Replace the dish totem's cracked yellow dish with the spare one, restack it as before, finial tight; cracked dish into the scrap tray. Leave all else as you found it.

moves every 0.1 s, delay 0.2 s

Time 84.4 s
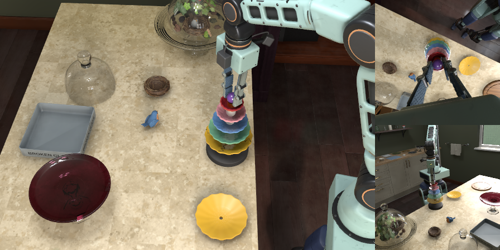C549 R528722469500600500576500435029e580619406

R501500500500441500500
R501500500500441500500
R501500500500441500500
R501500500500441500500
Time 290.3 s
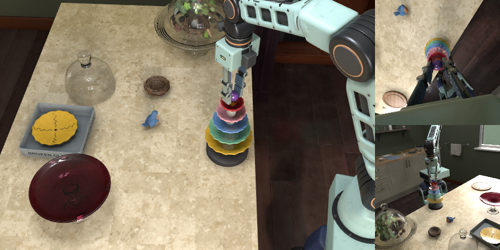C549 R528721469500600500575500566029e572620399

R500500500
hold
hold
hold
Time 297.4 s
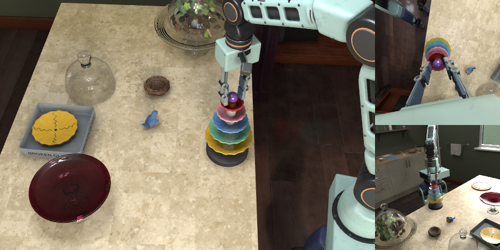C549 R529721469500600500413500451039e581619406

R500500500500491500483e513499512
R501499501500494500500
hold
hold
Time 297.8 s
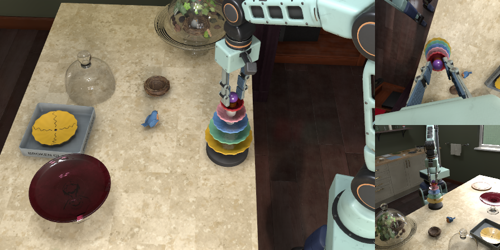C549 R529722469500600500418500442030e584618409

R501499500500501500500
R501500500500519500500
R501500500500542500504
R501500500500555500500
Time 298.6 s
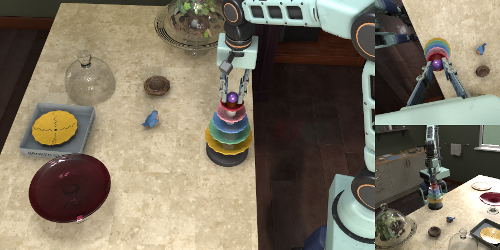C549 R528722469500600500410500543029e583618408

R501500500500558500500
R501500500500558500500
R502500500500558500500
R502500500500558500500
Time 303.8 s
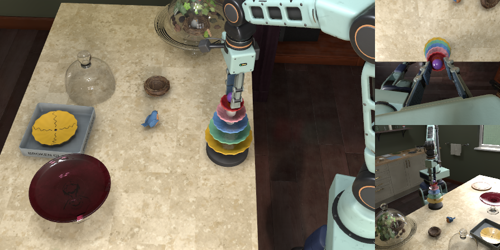C549 R529722469500600500448500585039e582618408

R500500500500443500500
R500499500500443500500
R500499500500443500500
R500500500500443500500
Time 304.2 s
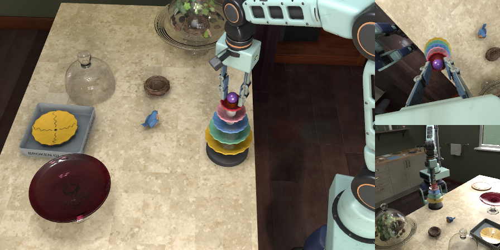C549 R529722469500600500403500526039e584618409

R500500500500442500500
R500500500500452500483
R500500500500474500500
hold
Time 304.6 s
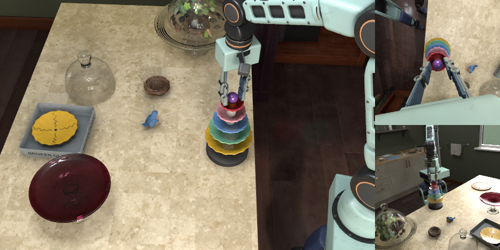C549 R529722469500600500415500448039e585618410

hold
hold
hold
R500500501500509500500
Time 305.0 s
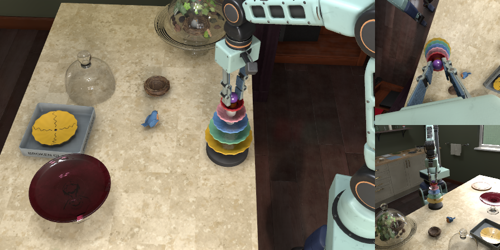C549 R529722469500600500419500442029e585618410

R500500501500531500504
R501500501500549500500
R501500501500556500500
R501500501500558500500
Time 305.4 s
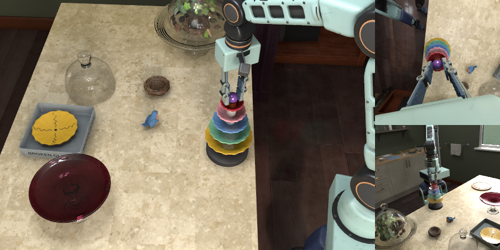C549 R529722469500600500402500479029e584618410

R501500501500557500500
R501500501500557500500
R501500501500558500500
R502500501500557500500
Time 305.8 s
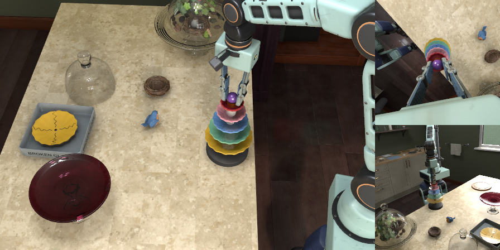C549 R528722469500600500421500562029e583618409

R502500501500557500500
R502500500500558500500
R502500500500557500500
R502500500500558499500
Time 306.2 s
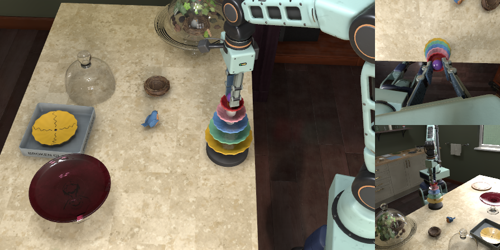C549 R528722469500600500507500600029e582619408

R502500500500557499500
R502500500500557500500
R502500499500557500500
R502500499500557500500
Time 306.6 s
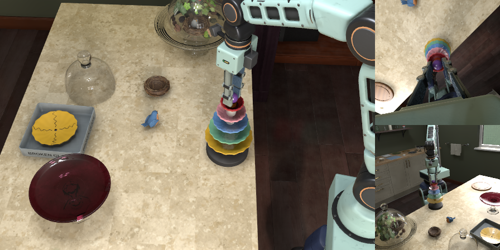C549 R528722469500600500580500559029e581619406

R502500499500558500500
R501500499499558500500
R501500499499557500500
R501500499500557500500e493501494
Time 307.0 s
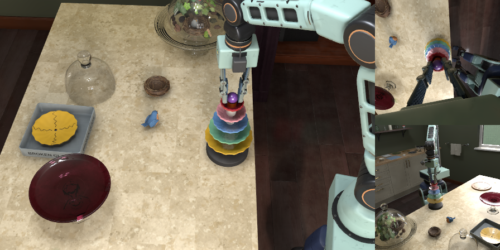C549 R528722469500600500599500487029e579619405

R501500499500558500500
R501500499500557500500
R500500499500557500500
R500500499500557500500
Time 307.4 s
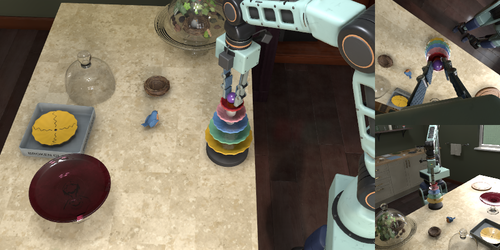C549 R529722469500600500554500416029e576619403

R500500500500557500500
R500500500500557500500
R500500500500557500500
R500500500500548500500
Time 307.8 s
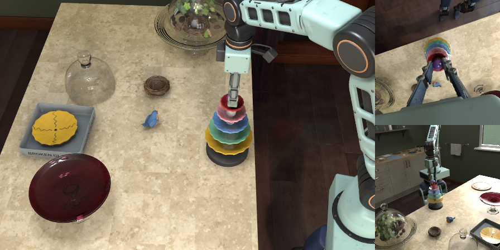C549 R529722469500600500471500404029e574620401

R500500501500526500500
hold
hold
R500500501500500500510
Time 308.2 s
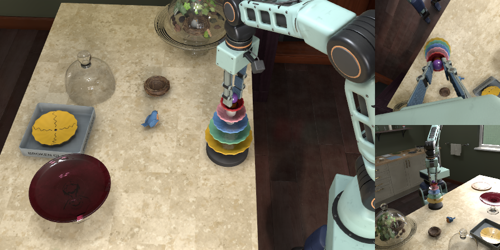C549 R529722469500600500432500426029e572621399

hold
hold
hold
R500500499500498500500
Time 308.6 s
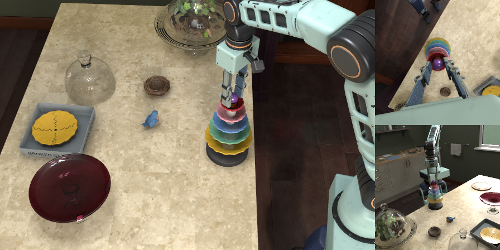C549 R529722469500600500432500426039e572621399

R500500500500480500500
R500500500500458500500
R500500500500446500500
R500500500500443500500
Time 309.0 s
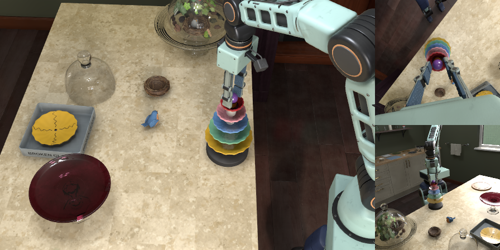C549 R529722469500600500458500409039e573620400

R500500500500443500500
R500500500500443500500
R501500500500443500500
R500500499500442500500
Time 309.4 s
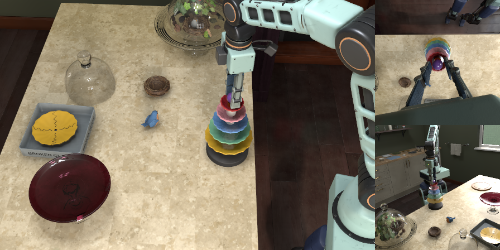C549 R529722469500600500542500409039e576619403

R500500500500443500500
R500500500500444500500
R500500500500444500500
R500500500500443500500
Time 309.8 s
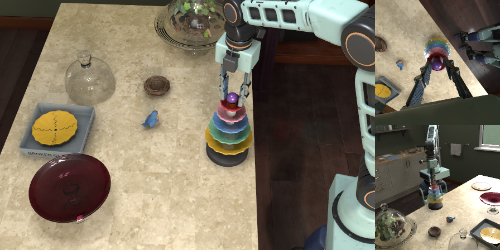C549 R529722469500600500596500474039e579619404

R500500500500443500500
R500500500500443500500
R500500500500443500500
R500500500500442500500
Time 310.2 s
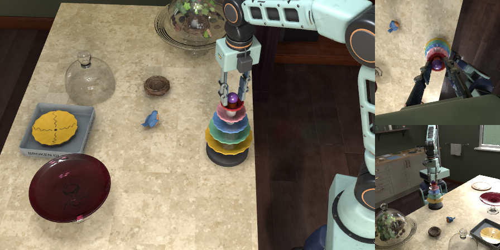C549 R529722469500600500583500556039e580619406

R500500500500443500500
R500500500500444500500
R500500500500443500500
R500500500500443500500
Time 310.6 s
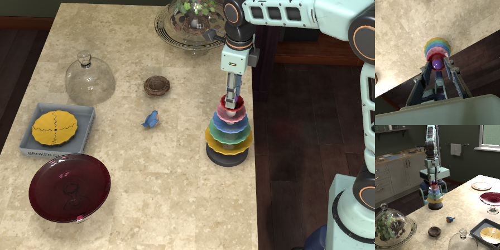C549 R529722469500600500510500599039e582619407

R500500500500444500500
R500500500501443500500
R500500500501442500500
R500500500500443500500
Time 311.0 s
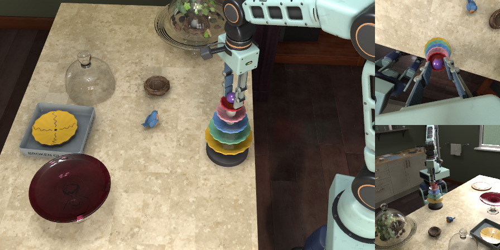C549 R529722469500600500423500564039e583618409

R500500500500443500500
R500500500500443500500
R500500500500443500500
R500500500500445500483
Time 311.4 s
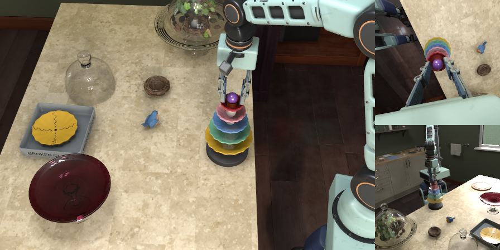C549 R529722469500600500400500493039e584618410

R500500500500462500500
R500500500500485500500
hold
R501500500500502500500
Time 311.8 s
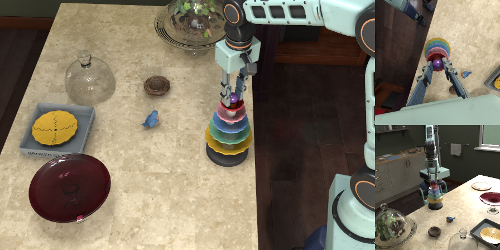C549 R529722469500600500419500442029e585618410

R501500500500520500500
R501500500500543500504
R501500500500555500500
R501500500500557500500
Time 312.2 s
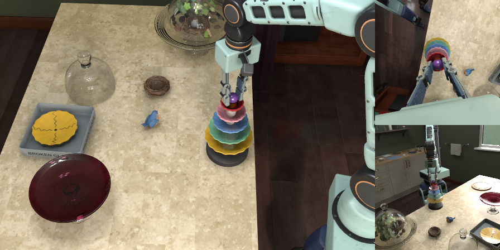C549 R529722469500600500405500470029e585618410

R501500500500557500500
R501500500500557500500
R501500500500557500500
R501500500500557500500
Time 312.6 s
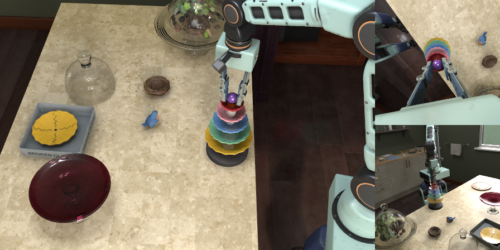C549 R528722469500600500415500553029e583618409

R501500500500558500500
R502500500500558500500
R502500500500557500500
R502500500500557500500
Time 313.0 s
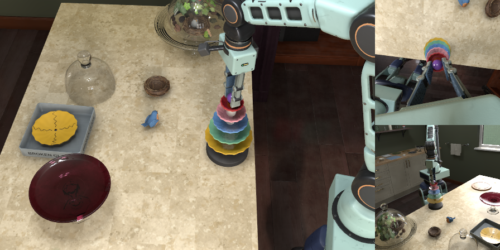C549 R528722469500600500486500599029e582619408

R502500500500558500500
R502500500500558500500
R502500500500557500500
R502500500500557500500e493501495
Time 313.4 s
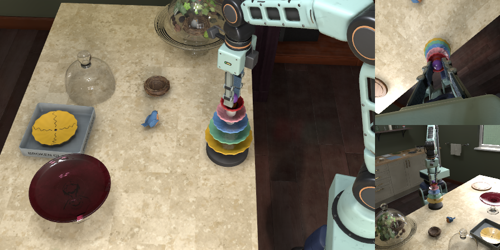C549 R528722469500600500566500575029e581619407

R501500499500557500500
R501500499500558500500
R501500499500557500500
R501500499500557500500
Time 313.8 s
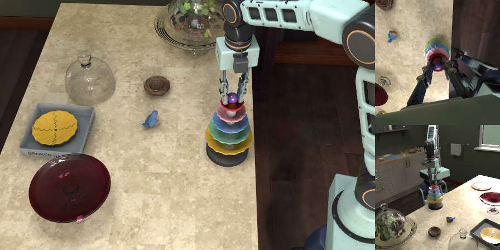C549 R528722469500600500600500498029e578619405

R501500499500557500500
R501500500500557500500
R501500500500558500500
R501500500500557500500
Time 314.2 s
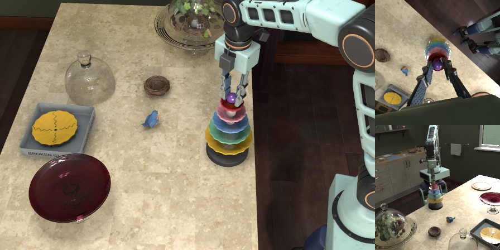C549 R529722469500600500563500422029e576619403

R501500500500557500500
R501500500500556500500
R501500500500557500500
R501500500500555500500
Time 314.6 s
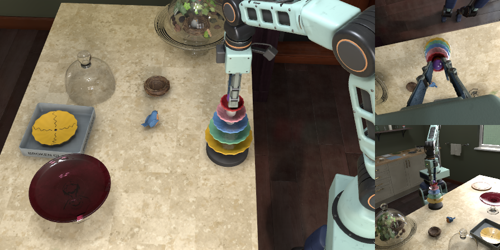C549 R529723469500600500482500402029e574620401

R501500500500538500500
R501500500500515500500
hold
hold
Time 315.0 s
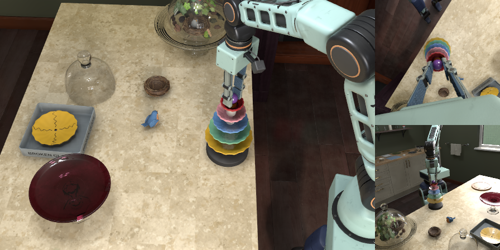C549 R529723469500600500433500426029e572621399

R501500500500500500510
hold
hold
hold
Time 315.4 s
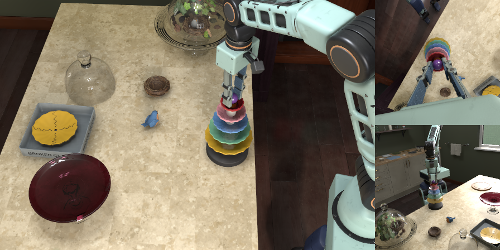C549 R529723469500600500432500427036e572621399

R499500500500491500500
R499500500500469500500
R500500501500451500500
R500500501500445500500
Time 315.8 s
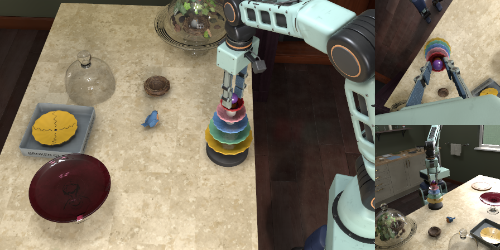C549 R529723469500600500449500414039e572620400

R500500500500445500500
R500500499500445500500
R500500499500445500500
R500500500500445500500
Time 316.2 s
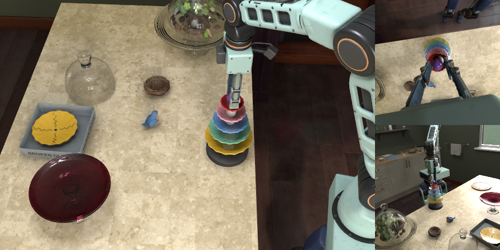C549 R529723469500600500539500408039e575620403

R500500500500445500500
R500500501500445500500
R500500500500445500500
R500500500500445500500
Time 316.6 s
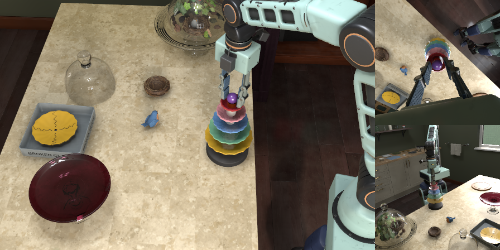C549 R529723469500600500591500458039e578619404

R500500500500445500500
R500500500500444500500
R500500500500445500500
R500500500500445500500
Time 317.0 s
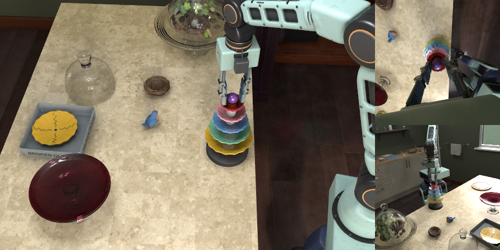C549 R529723469500600500592500539039e580619406

R500500500500445500500
R500500500500444500500
R500500500500445499500
R500500500500445499500
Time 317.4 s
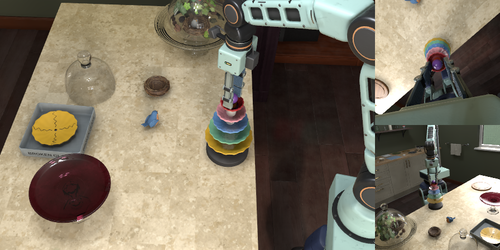C549 R529723469500600500522500598039e581618407

R500500500500445500500
R500500500500445500500
R500500500500445500500
R500500500500445500500
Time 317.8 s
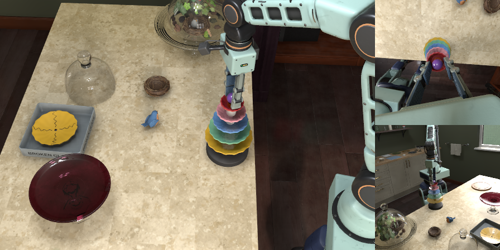C549 R529723469500600500451500587039e583618408

R500500500500445500500
R500500500500444500500
R500500500500444500500
R500500500500445500500
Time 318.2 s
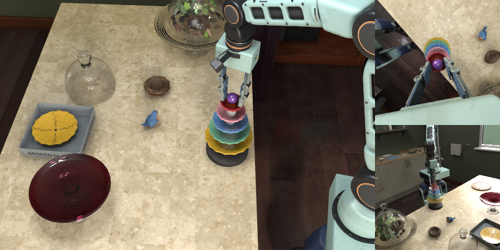C549 R529723469500600500401500511039e584618410

R500500500500454500483
R500500500500475500500
hold
R501500500500499500500
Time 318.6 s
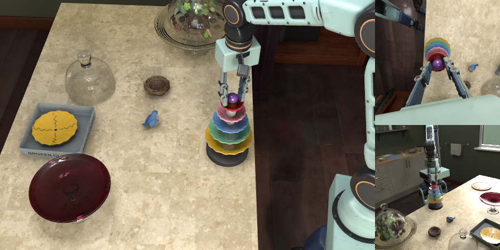C549 R529723469500600500409500458030e585618410

hold
hold
R501500500500509500504
R501500500500531500500
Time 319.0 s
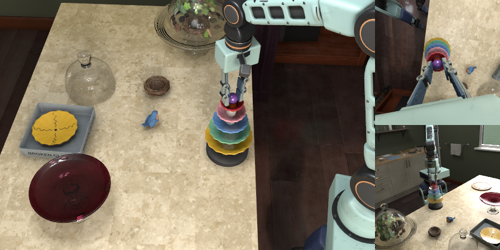C549 R529723469500600500408500460029e585618410

R501500500500548500500
R501500500500554500500
R501500500500555500500
R501500500500555500500
